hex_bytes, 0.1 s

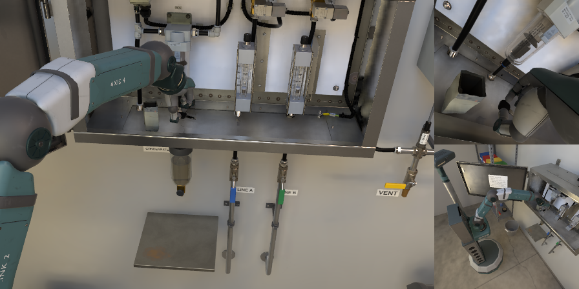R -68 544 934, 5 100 8, 39 -9 92, 8, tips 17 30 106, 18 62 108, 6 44 67. Camera 584, 2 55 83, 100 -3 0

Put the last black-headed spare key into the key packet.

8187F77AD78F8AF8DDEF8800800800800800800800800800
